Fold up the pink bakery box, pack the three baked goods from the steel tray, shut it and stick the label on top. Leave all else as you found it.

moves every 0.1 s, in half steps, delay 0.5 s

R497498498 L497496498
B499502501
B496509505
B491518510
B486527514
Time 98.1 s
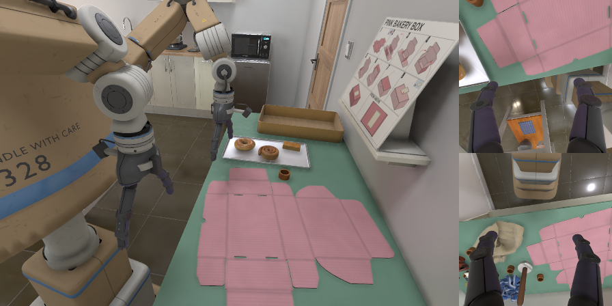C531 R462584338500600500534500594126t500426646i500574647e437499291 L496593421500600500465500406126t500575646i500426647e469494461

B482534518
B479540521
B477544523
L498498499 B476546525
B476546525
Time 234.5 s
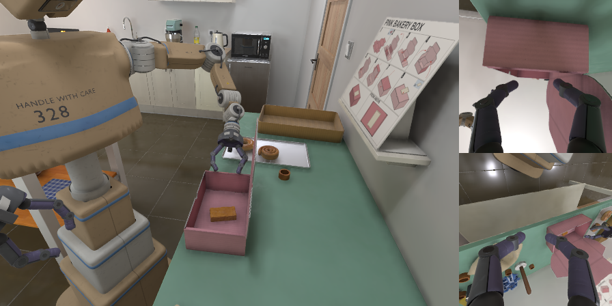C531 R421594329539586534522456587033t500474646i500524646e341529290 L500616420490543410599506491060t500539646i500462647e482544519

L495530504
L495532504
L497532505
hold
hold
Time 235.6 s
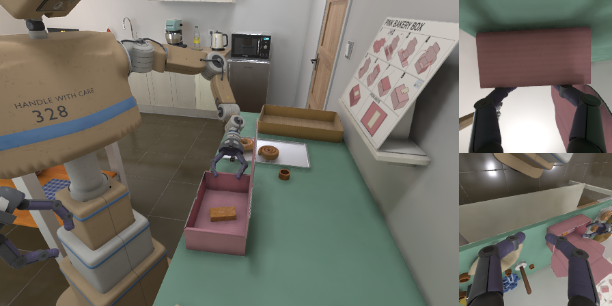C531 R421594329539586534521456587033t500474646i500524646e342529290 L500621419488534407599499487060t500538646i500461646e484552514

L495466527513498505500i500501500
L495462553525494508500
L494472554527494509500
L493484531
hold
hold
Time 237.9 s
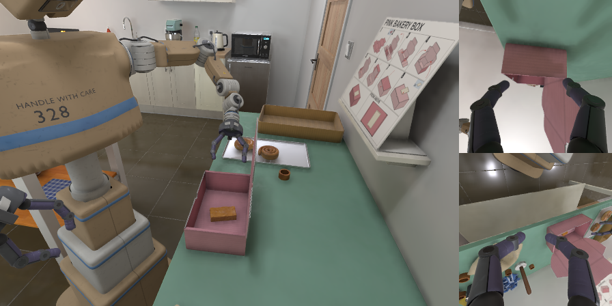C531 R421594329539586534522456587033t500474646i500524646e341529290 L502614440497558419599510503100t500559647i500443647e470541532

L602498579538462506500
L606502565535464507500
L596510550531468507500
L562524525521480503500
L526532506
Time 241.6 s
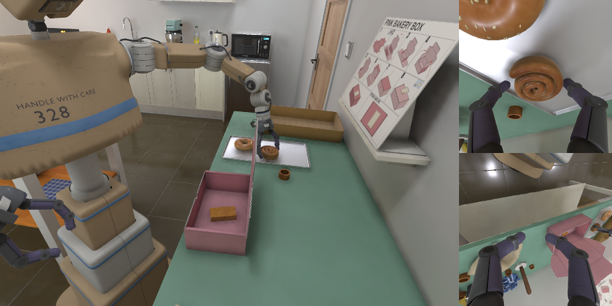C531 R421594329539586534522456587033t500474646i500524646e341529290 L546635483522594474576500564090t500555646i500448647e484543516

L460424481504500505500t500493499i500509499
L435440457506500510500t500502500i500504501
L433462452505500512500t500496500i500505500
L459482471t500495500i500504500
Lt500495500i500505500
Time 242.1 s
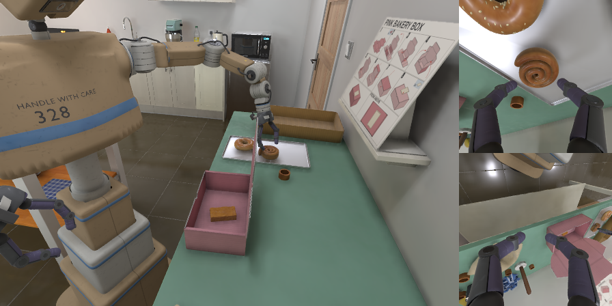C531 R421594329539586534522456587033t500474646i500524646e341529290 L545624483522594474576500565066t500545646i500462646e481539519

Lt500495500i500505500
L497496501500500500500t500495500i500505500
L497496501t500495500i500505500
Lt500495500i500504500
Lt500495500i500504500
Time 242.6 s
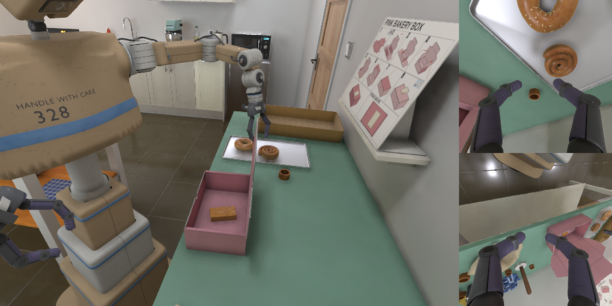C531 R421594329539586534522456587033t500474646i500524646e341529290 L533614476517596477576502565052t500538646i500470646e479536523

Lt500495500i500504500
Lt500495500i500504500
Lt500495500i500504500
Lt500495500i500504500
Lt500495500i500504500
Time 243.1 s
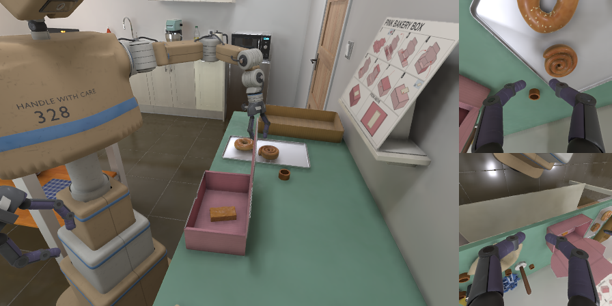C531 R421594329539586534522456587033t500474646i500524646e341529290 L533614476517596477576502565037t500531646i500476646e479536523

Lt500495500i500504500
Lt500495500i500504500
Lt500495500i500504500
Lt500495500i500504500
Lt500495500i500504500
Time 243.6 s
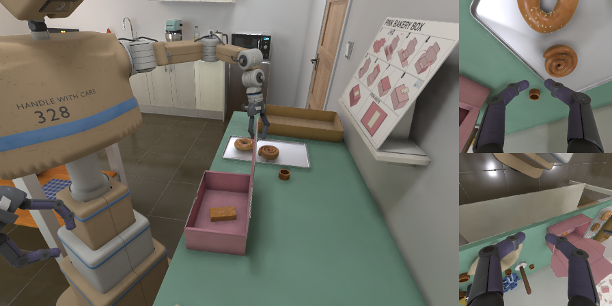C531 R421594329539586534522456587033t500474646i500524646e341529290 L533614476517596477576502565024t500522646i500482646e479536523

Lt500495500i500504500
Lt500495500i500505500
Lt500495500i500505500
L499498502t500505500i500494500
L515510514499490497500t500518500i500481500
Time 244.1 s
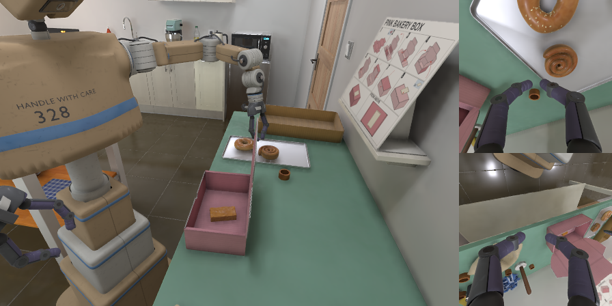C531 R421594329539586534522456587033t500474646i500524646e341529290 L533614476517596477576502565010t500515646i500488646e479536523

L532524528497480494500t500529500i500470500
L541532536498474492500t500535500i500464500
L541534536498474492500t500536500i500461500
L532538524497480494500i500470499
L522544513498488496500t500515499i500483499
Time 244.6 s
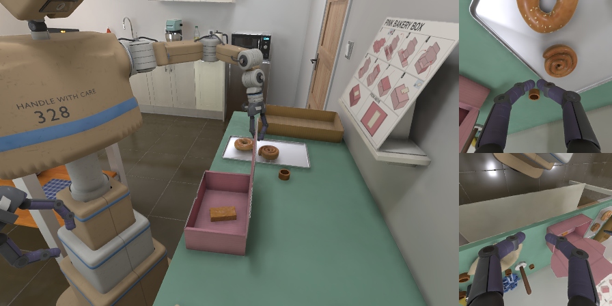C531 R421594329539586534522456587033t500474646i500524646e341529290 L534614476517596477576502565006t500512646i500490646e479536523

L511550504499494497500
L505550499
L502542497
L500532496
L498516499
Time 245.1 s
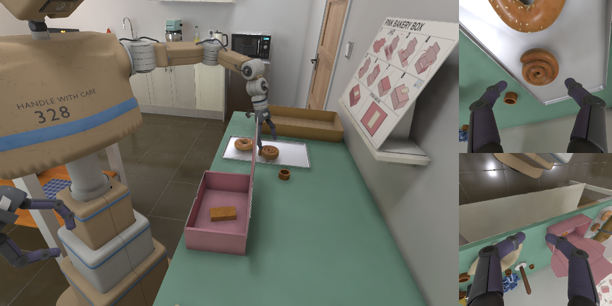C531 R421594329539586534522456587033t500474646i500524646e341529290 L544624484526594479561501579105t500561647i500439647e480539522

hold
L497498501
hold
Lt500493500i500504500
hold
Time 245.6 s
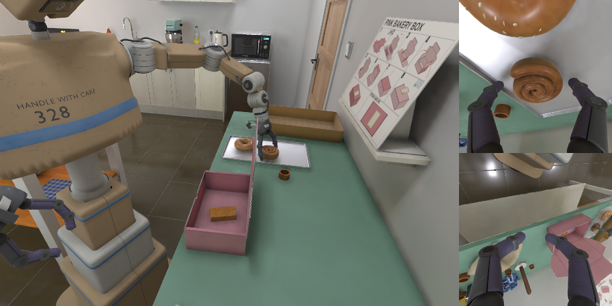C531 R421594329539586534522456587033t500474646i500524646e341529290 L546636484527594479560500580113t500565646i500436647e482543518

Li500504500
Li500504500
Li500504500
Lt500499500i500504500
Lt500498500i500505500
Lt500497500i500505500
